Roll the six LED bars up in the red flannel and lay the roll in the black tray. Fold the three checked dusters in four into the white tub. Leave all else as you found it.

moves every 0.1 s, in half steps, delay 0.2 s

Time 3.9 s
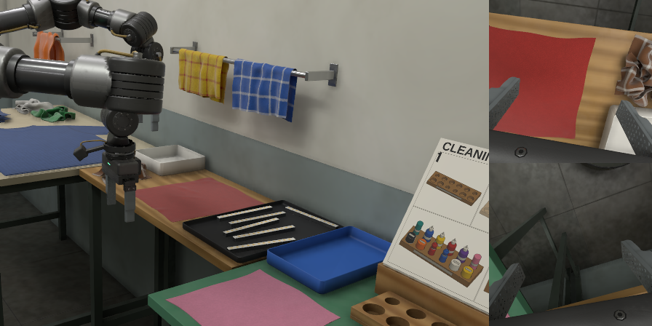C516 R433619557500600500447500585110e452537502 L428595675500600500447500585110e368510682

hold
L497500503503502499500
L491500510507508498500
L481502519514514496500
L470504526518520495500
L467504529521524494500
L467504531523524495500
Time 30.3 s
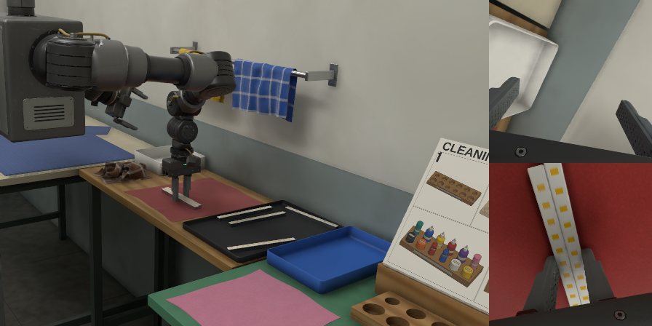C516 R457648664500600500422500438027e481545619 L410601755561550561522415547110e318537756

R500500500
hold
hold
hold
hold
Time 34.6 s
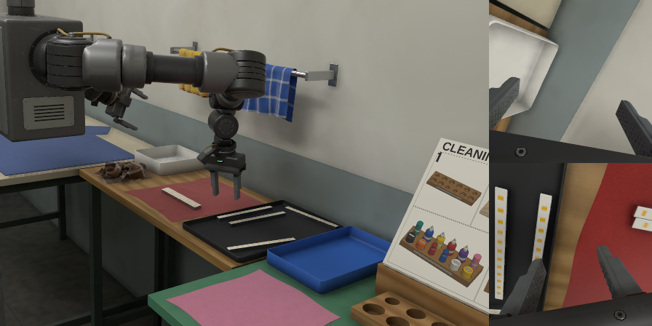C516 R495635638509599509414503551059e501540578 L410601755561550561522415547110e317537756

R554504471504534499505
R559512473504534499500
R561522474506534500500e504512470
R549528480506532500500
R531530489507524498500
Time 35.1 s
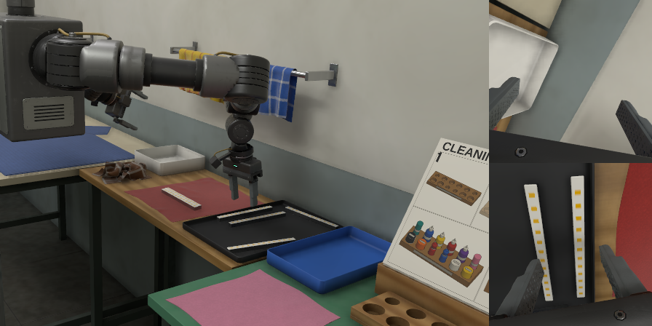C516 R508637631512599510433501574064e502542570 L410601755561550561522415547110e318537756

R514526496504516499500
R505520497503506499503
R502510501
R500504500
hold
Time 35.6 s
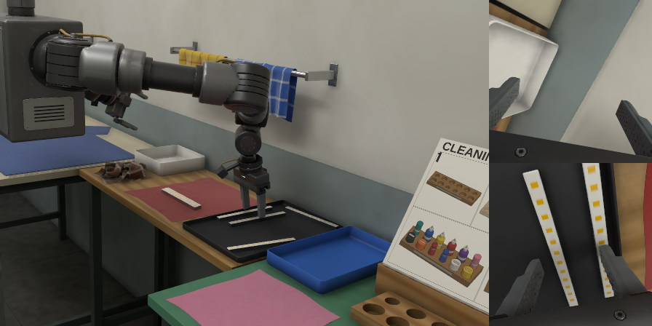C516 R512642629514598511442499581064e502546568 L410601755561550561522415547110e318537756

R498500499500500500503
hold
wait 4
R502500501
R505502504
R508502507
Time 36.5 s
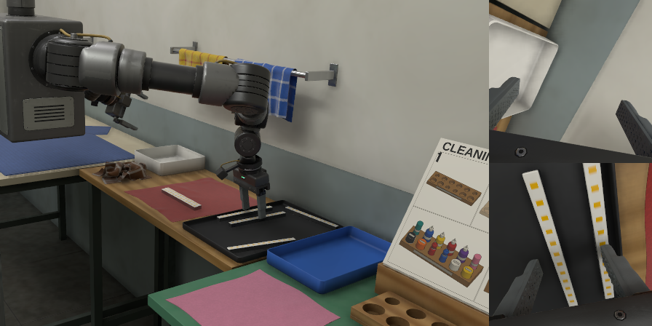C516 R512643629514598511442499581067e502546568 L410601755561550561522415547110e318537756

R508504507
R505504504
R504504501
R502504501
R500506500
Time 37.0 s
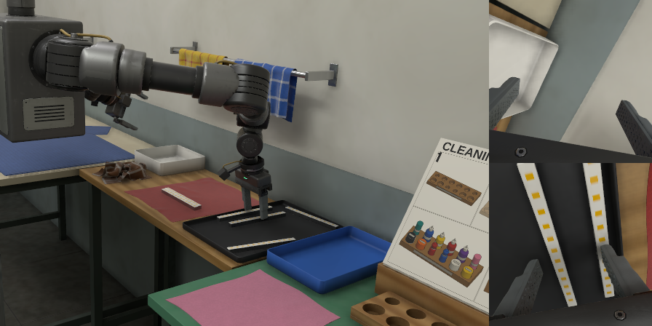C516 R514643631514598511442499581067e501547569 L410601755561550561522415547110e318537756

R498506499
R500506500
R500500500
hold
hold
hold
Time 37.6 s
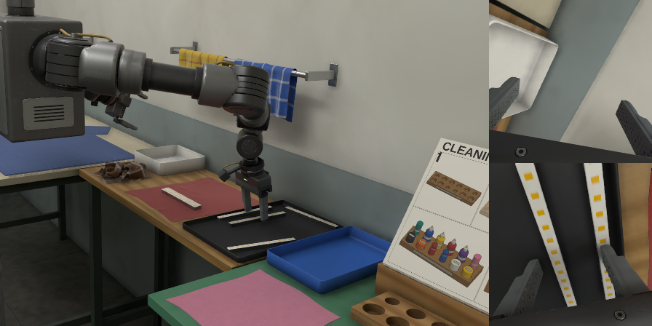C516 R514644631514598511442499581067e501547569 L410601755561550561522415547110e318537756

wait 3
R503500497
R504502495
R507502492
R507504492
R507502492
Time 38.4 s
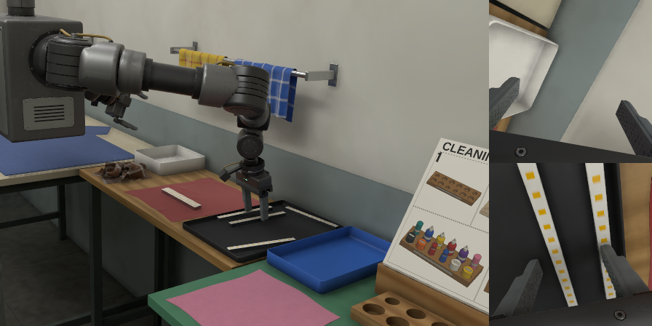C516 R514644630514598512442499581067e501547568 L410601755561550561522415547110e318537756

R505502491
R505502491498500499500
R506502494
R504502495
hold
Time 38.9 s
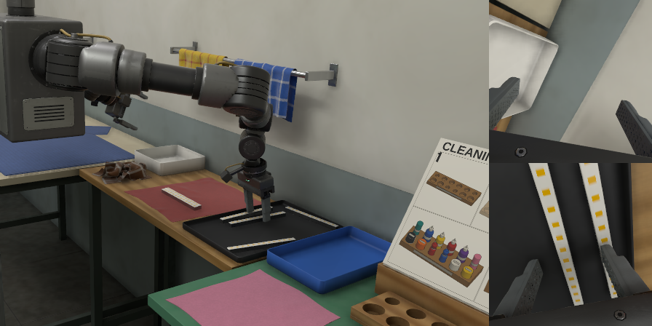C516 R516644628514598511442499582067e502547567 L410601755561550561522415547110e318537756

hold
R500500500500500500500
R500498500
R498496499498500499500
R495494503
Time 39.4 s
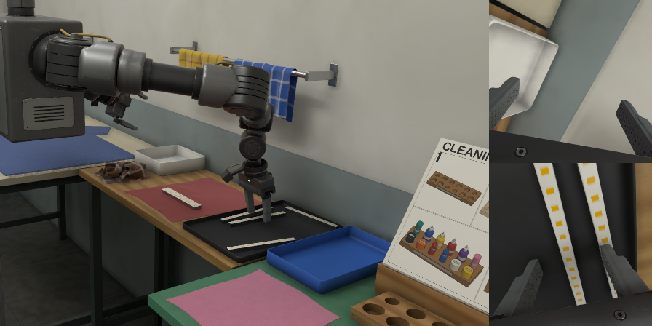C516 R516644628514598511442499581067e502547567 L410601755561550561522415547110e318537756

R489496507
R484498510
R482500511
R484500510
R489502507
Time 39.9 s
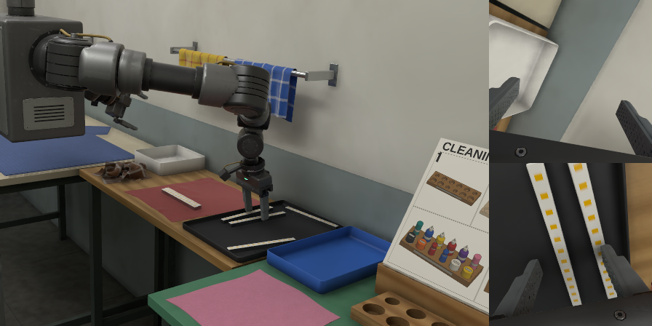C516 R513643629514598510442500582067e501547568 L410601755561550561522415547110e318537756

R495506503
R499508502
hold
R500502500
hold
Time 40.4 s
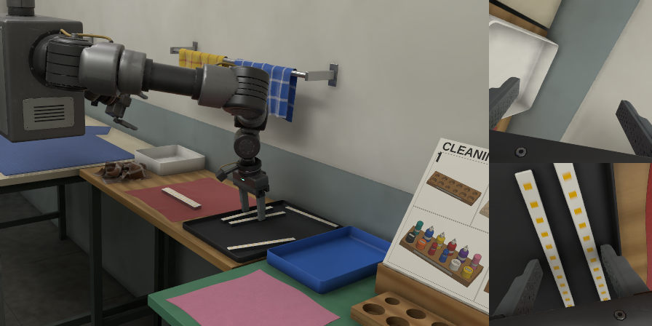C516 R512645630514598510442500582067e501548569 L410601755561550561522415547110e318537756

hold
R500502500
R500504500
R500508500
R498510499
R498508499
R498504499
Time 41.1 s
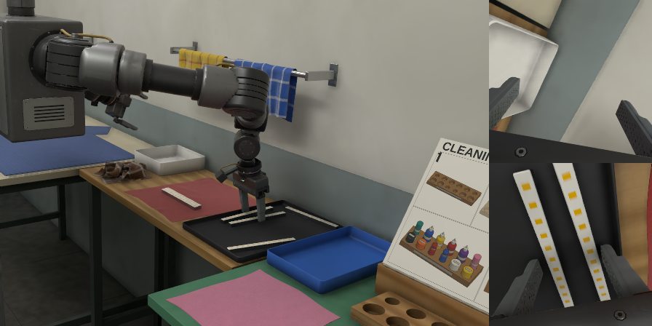C516 R512646630514598510442500582067e501549570 L410601755561550561522415547110e318537756

hold
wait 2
R500500500500500500496
hold
hold
R500500500500500500496
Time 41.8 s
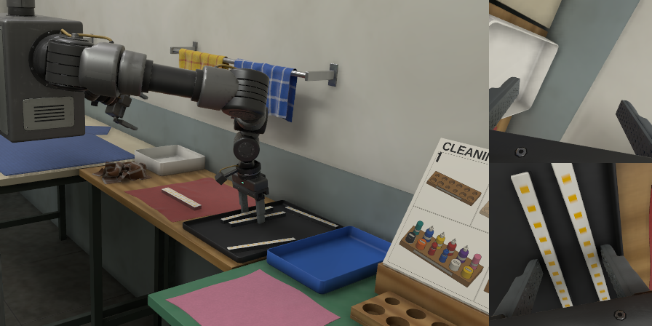C516 R512647630514598510442500582063e501549570 L410601755561550561522415547110e318537756

hold
R501500498500500500496
hold
R500500500500500500496
hold
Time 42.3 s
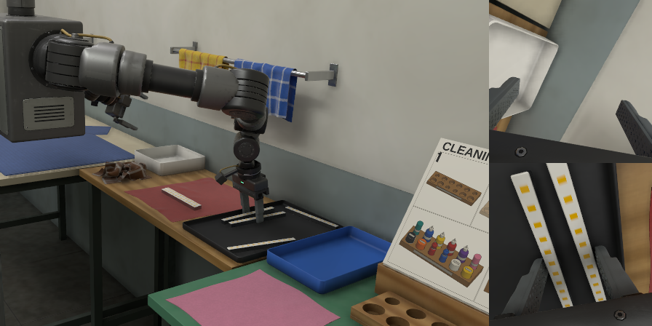C516 R512647630514598510442500582055e501549569 L410601755561550561522415547110e318537756

hold
R500500500500500500496
hold
R500500500500500500496
hold
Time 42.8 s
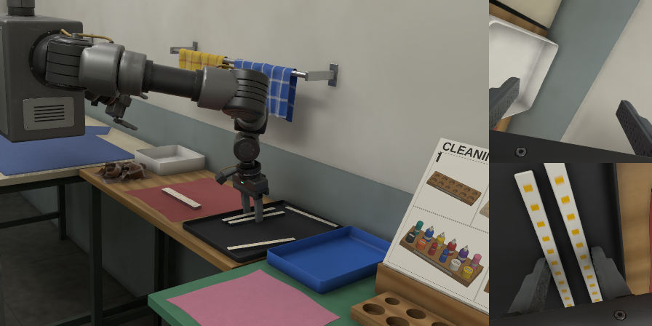C516 R512647630514598510442500582047e501549570 L410601755561550561522415547110e318537756

R500498500500500500496
hold
R500500500500500500496
hold
R498500499500500500496
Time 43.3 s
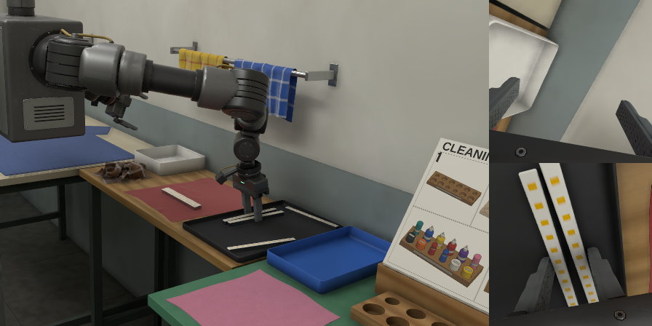C516 R512647630514598510442500582035e501549570 L410601755561550561522415547110e318537756

hold
R500498500500500500496
hold
R501500498500500500496
hold
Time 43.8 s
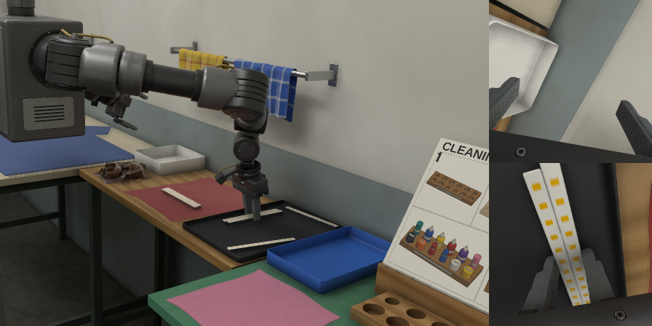C516 R512647630514598510442500582027e501549570 L410601755561550561522415547110e318537756

R500500500500500500496
R500500500
hold
hold
R500500500500500500505
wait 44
R498486499500498500500
R496470499
R494454500502496501500
R490450499502492501500
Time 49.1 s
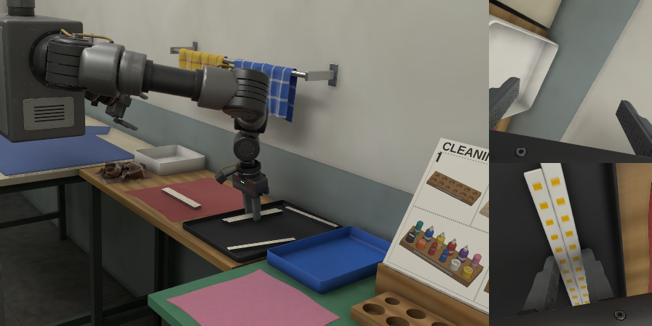C516 R512644630514598510441500581027e501548569 L410601755561550561522415547110e318537756

R487458500500484500500e504468489
R482474503499474502500e502476492
R482486505499468502500e501484496
R480490504500466500500e501488496
R477488505500464500500
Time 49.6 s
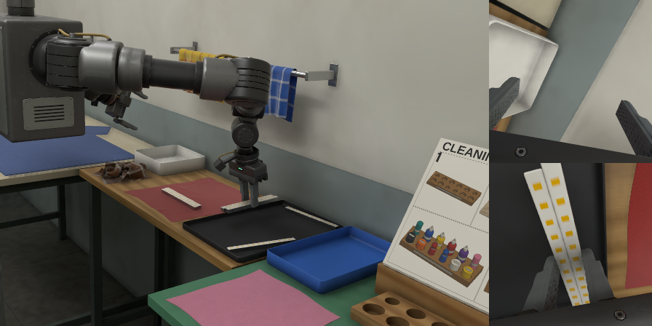C516 R508636631511599513429499571027e502542567 L410601755561550561522415547110e318537756

R473490506500464500500
R472490508500464500500
R471492512500466500500
R468492513500466500500
R466492514500466500500
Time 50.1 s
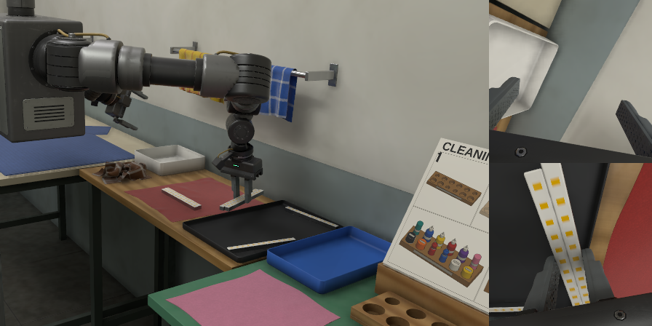C516 R502634632507598516412499547027e502540566 L410601755561550561522415547110e318537756

R464492514500464500500
R462492515502464501500
R461494517502464501500
R462494519500466500500
R462496521500466500500e497490528
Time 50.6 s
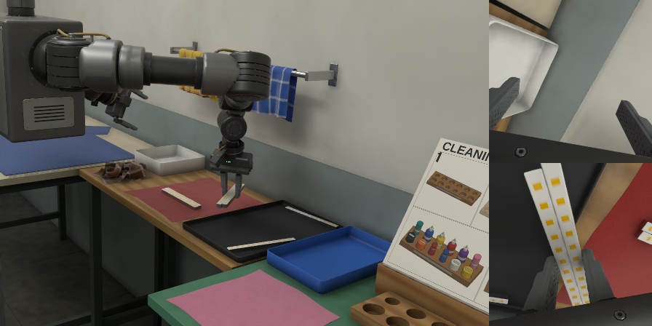C516 R493632636502598518402499519027e502539569 L410601755561550561522415547110e318537756

R459496522500466500500
R457496522500466500500
R457496524500464500500
R456496526500464500500
R457496528500466500500
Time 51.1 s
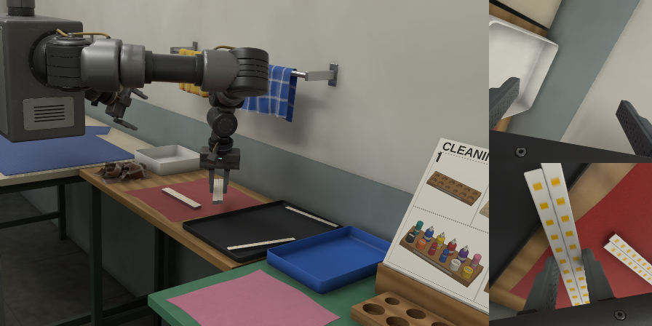C516 R483631642497598517401499487027e501538576 L410601755561550561522415547110e318537756

R457496530500466500500
R457498530500466500500
R454498531500464500500
R453500533500466500500
R447506546500468500500e480500563
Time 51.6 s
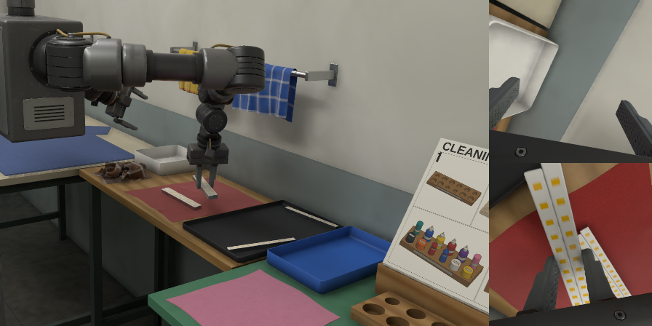C516 R473631648493598516407499462027e499538586 L410601755561550561522415547110e318537756

R439514558500474500500e470504574
R433522564500476500500
R438530560500478500500
R458536539500482500500
R479538518502488501500
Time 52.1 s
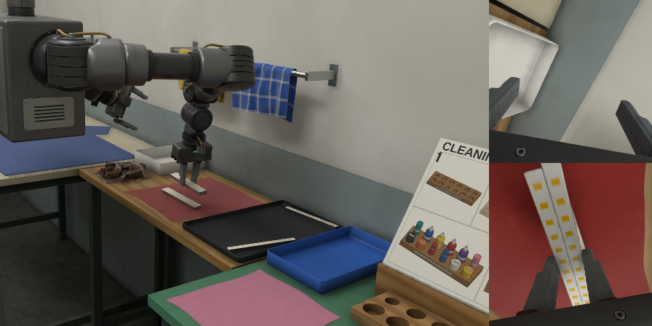C516 R459635661489599513418499442027e492540603 L410601755561550561522415547110e318537756

R494532504502494501500
R500524500
hold
R500504500
hold
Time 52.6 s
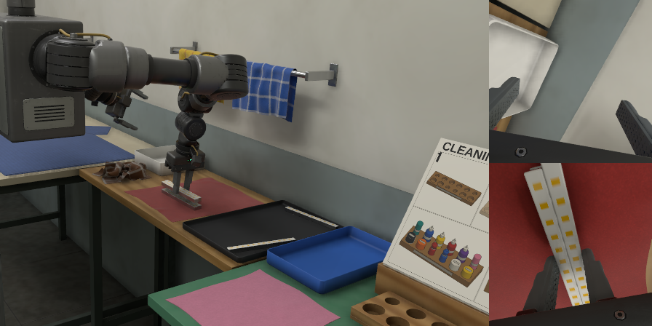C516 R456642664488598513422499438027e490545606 L410601755561550561522415547110e318537756

hold
hold
hold
hold
hold
hold
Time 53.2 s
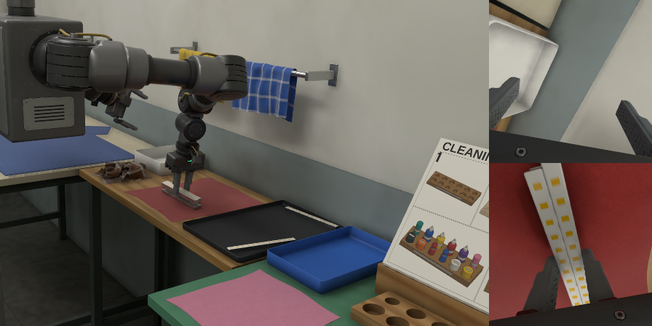C516 R456642664488598513422499438027e490545606 L410601755561550561522415547110e318537756

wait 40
R500502500
R500504500
R501506498
R501504498
R501504498
R500504500
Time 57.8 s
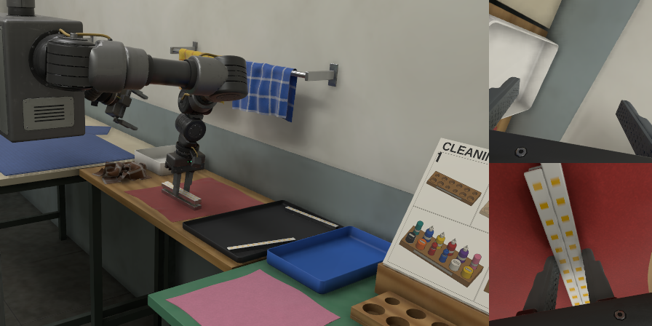C516 R457643664488598513422499438027e490546606 L410601755561550561522415547110e318537756

R500506500500502500500
R502506501
hold
R500504500
R501504498
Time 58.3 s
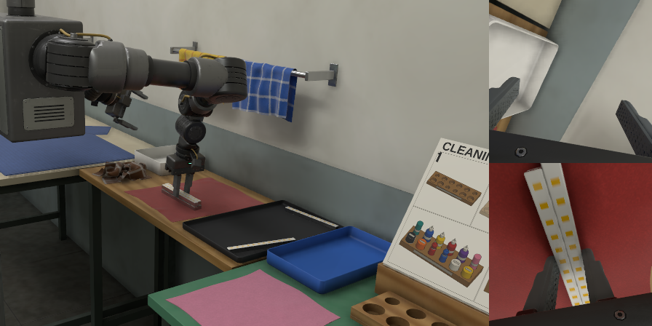C516 R457644664488598513421499438027e489547606 L410601755561550561522415547110e318537756

R501506498
R500500500
hold
hold
hold
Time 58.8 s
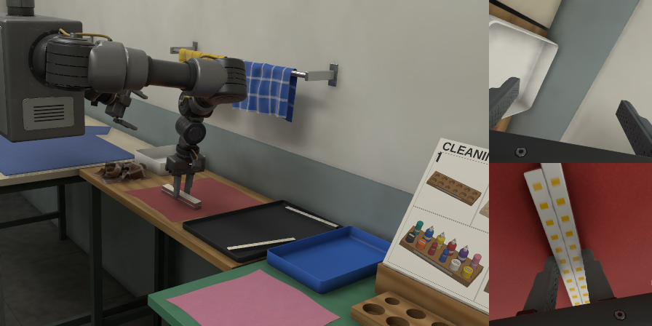C516 R457644664488598513421499438027e489547606 L410601755561550561522415547110e318537756

hold
hold
hold
hold
hold
R500500500500500500511
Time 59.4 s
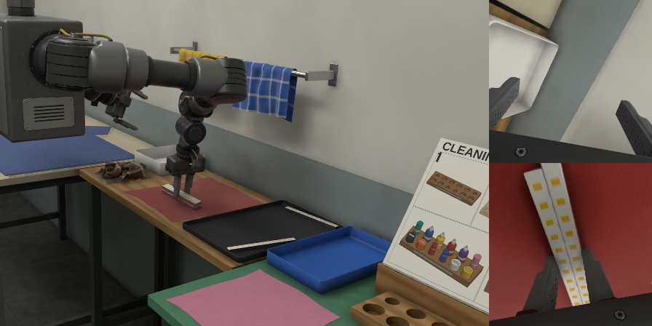C516 R457644664488598513421499438027e489547606 L410601755561550561522415547110e318537756

hold
hold
hold
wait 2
R501486498499500497500
R501470498499500497503
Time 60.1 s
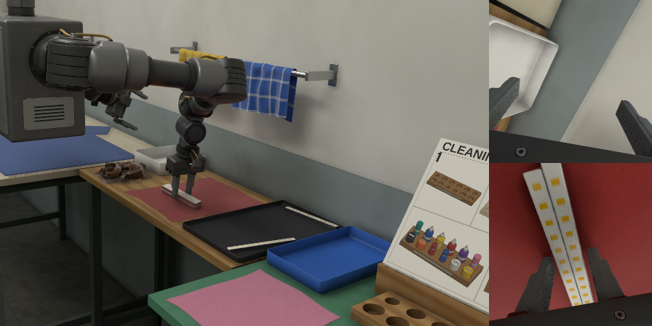C516 R457644664488598513421499438038e489547606 L410601755561550561522415547110e318537756

R500450500
R498444499500500500505
R501456498502508501500
R506474496504518501500
R514490488506528500500
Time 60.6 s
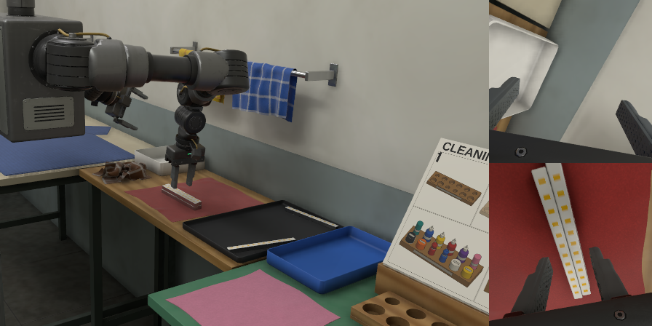C516 R457635664489599514420500439043e490541605 L410601755561550561522415547110e318537756

R523492482506532500500
R533494475508534501500
R541494471508534501503e525498443
R552496464508534501500
R557496460508532501500
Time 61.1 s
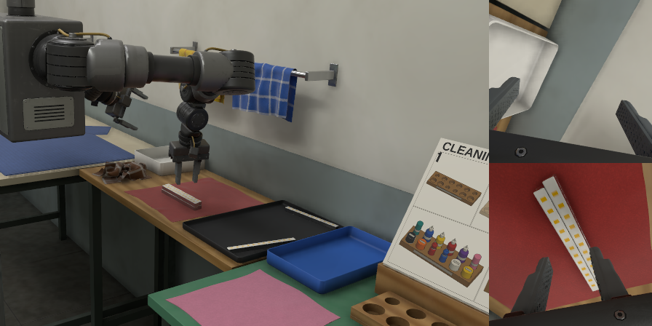C516 R463632659494597521408502462043e495541596 L410601755561550561522415547110e318537756

R563496455508532501500
R568496453508534501500
R575496451508534501500
R579496450508534501500e515498416
R581496451508534501500e513494416
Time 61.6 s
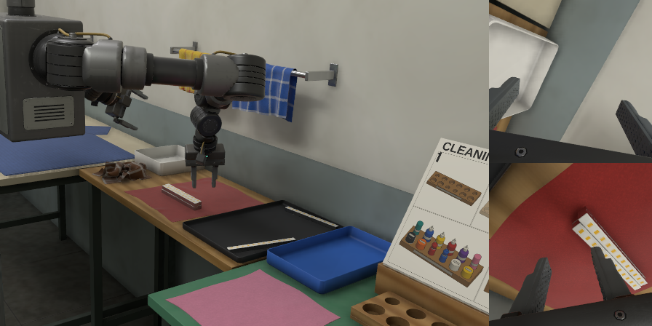C516 R478632649500596529401504489046e501542577 L410601755561550561522415547110e318537756

R583496451508534501503
R583498451506534500500
R585498452506534500505
R584498454508534501500
R583498458509534499500
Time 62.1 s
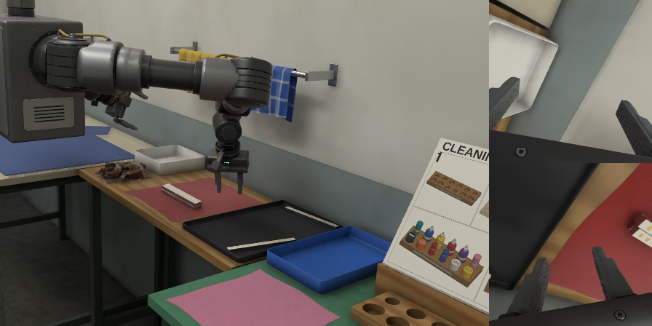C516 R498631637509594533402503517051e502542558 L410601755561550561522415547110e318537756

R579498463509534499500
R578500468509534499500e495500463
R576502474509532499500
R581502478508532496500
R588506482508532496500
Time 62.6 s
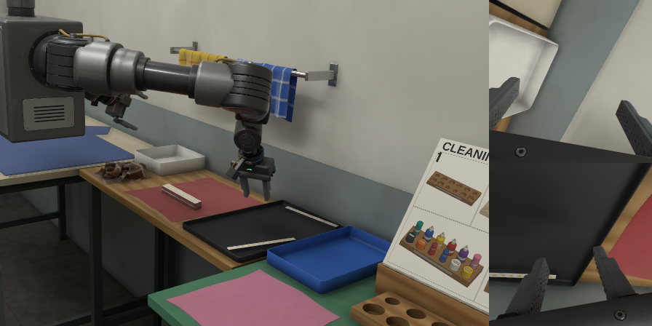C516 R518631629519591536410501544051e501543547 L410601755561550561522415547110e318537756

R595508487508532494503
R594512497508532494500
R587514505509530492500
R570516517506524494500e503516537
R553518524504516495500e502512539
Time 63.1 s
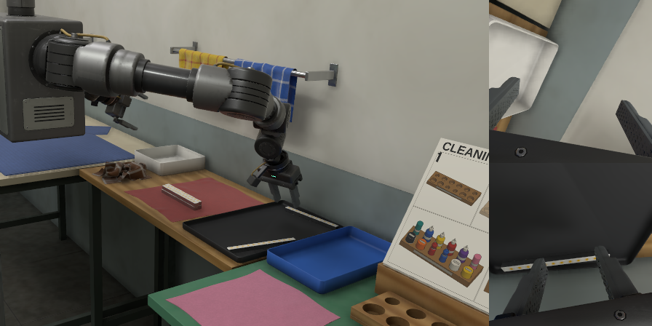C516 R539633626532588536425500566054e501547547 L410601755561550561522415547110e318537756

R541516530
R535516528501504498500
R526514523
R518512514
hold
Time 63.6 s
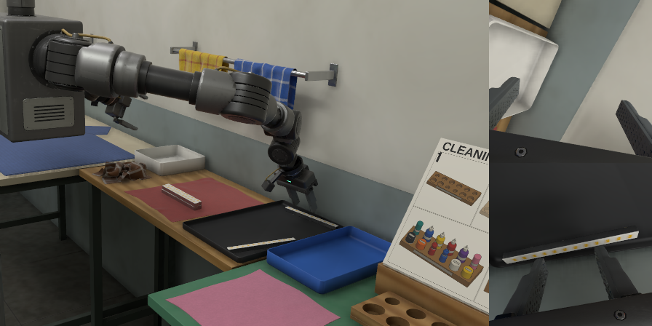C516 R550637632536587534430501572054e501550557 L410601755561550561522415547110e318537756

hold
hold
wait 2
R501500503
R503504503
R506506506
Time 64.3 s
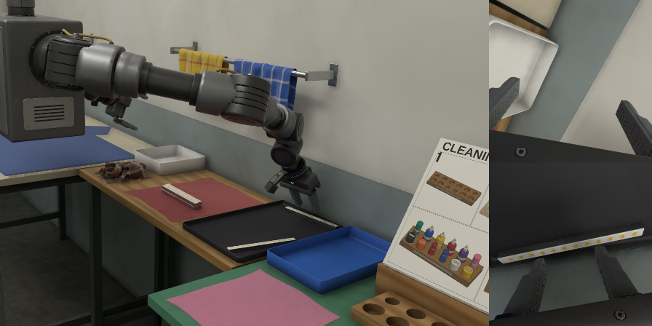C516 R551638633536587534430501572054e501551559 L410601755561550561522415547110e318537756

R506508506
R508506509502500501500
R506508506
R506508506
R506508506
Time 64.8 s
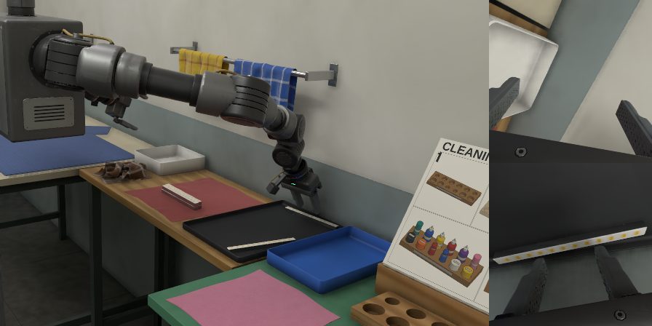C516 R552639635536586535430500572054e501552561 L410601755561550561522415547110e318537756

R506508508
R506508508
R506506506
R505504504
hold
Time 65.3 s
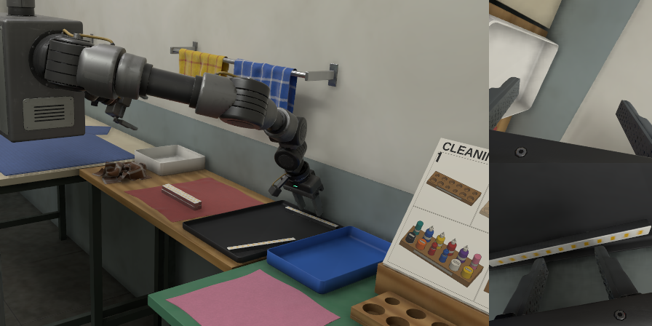C516 R554641636536586535430500572054e501554564 L410601755561550561522415547110e318537756

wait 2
R500500500
R500502500
R500504500
R500506500
R500506500499498502500
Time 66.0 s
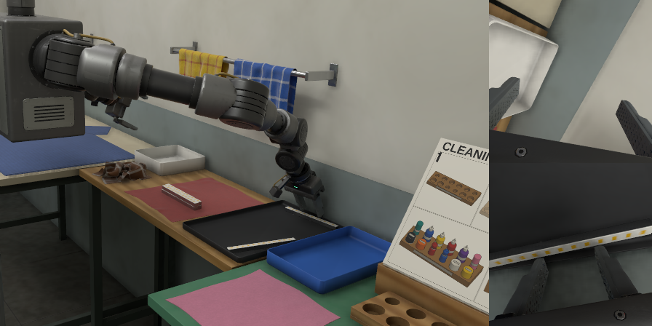C516 R554642637536586535430500572054e501554564 L410601755561550561522415547110e318537756

R500506500
R501506498
R501506498
R500500500
hold
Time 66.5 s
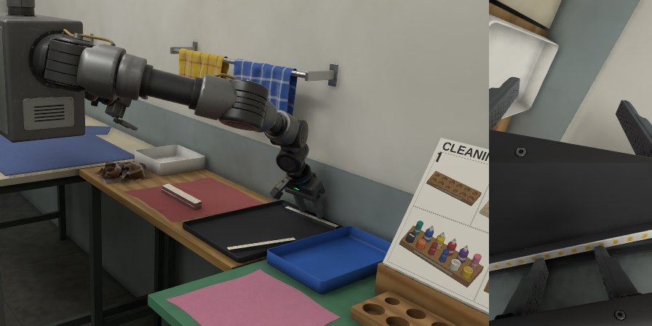C516 R554643637535587535430500571054e500555565 L410601755561550561522415547110e318537756

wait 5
R496500494
R489502490500498500500
R482504484500496500500
R475504481500494500500
R471504478500492500500
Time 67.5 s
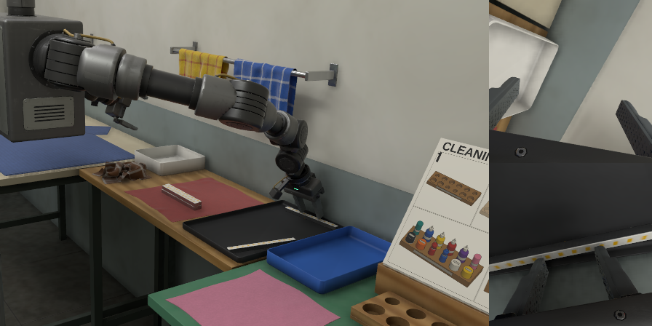C516 R553643636535587535429500571054e501555563 L410601755561550561522415547110e318537756

R471504478500492500500
R474504477499488502500
R475504479499482502500
R476504477499480502500
R475504479500478500500
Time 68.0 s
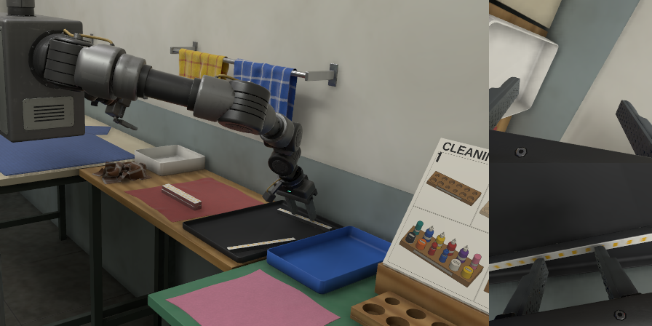C516 R547643631533586538424500565054e501554554 L410601755561550561522415547110e318537756

R475504479500478500500
R475504479499478502500
R477504480499480502500
R477504480499480502500
R478504482500478500500
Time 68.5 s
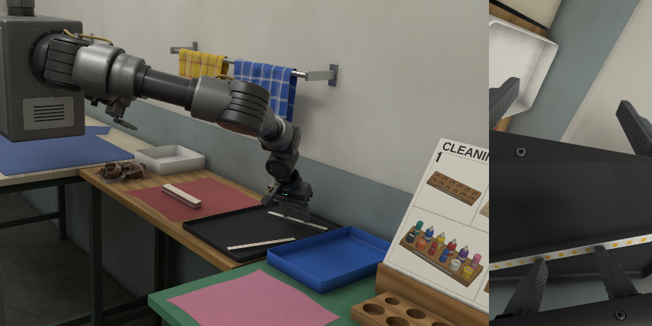C516 R541643626526586543414500551054e500553546 L410601755561550561522415547110e318537756

R478504482500478500500
R482504486499482502500
R487504489499488502500
R494504494
hold
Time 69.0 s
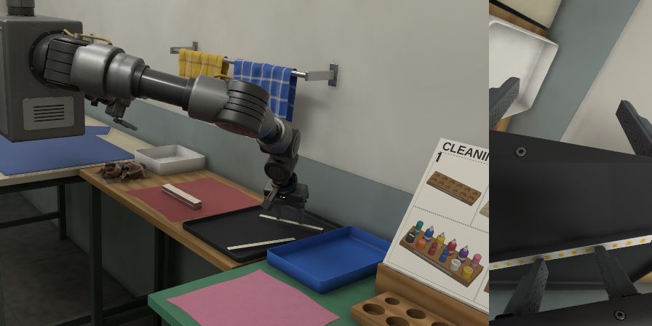C516 R537643623518586547407500537054e499552542 L410601755561550561522415547110e318537756

R499504497498498499500
hold
hold
R501504498499500502500
R499504497499498502500
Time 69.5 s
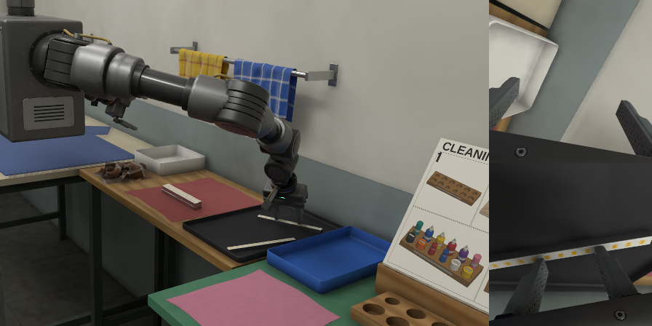C516 R536643622518586547406500535054e499552541 L410601755561550561522415547110e318537756

R497504497499496502500
R494504494500490500500
R489504490500486500500
R485504487499482502500
R484504484497480501500
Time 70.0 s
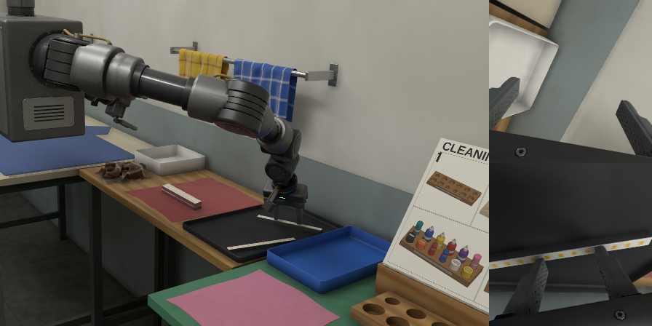C516 R536643622516586548405500531054e499552540 L410601755561550561522415547110e318537756

R485504482497478501500
R485504482499478502500
R485504482499480502500
R483504480499480502500
R482504479499480502500
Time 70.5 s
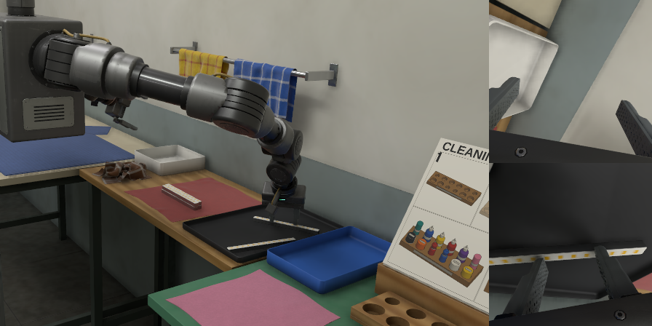C516 R532643618507587549401500514054e499551538 L410601755561550561522415547110e318537756

R482504479499480502500
R482502479499480502500
R482504477499480502500
R482504477497478501500
R480504477497478501500
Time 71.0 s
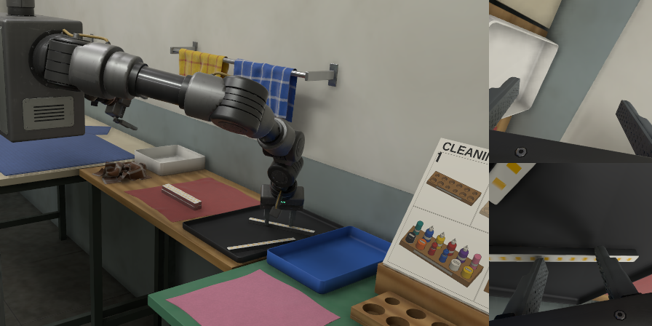C516 R528643614499587550400500498054e498549534 L410601755561550561522415547110e318537756

R480502477499480502500
R479502474499480502500
R480504470499480502500
R481504469499480502500
R479502468499480502500
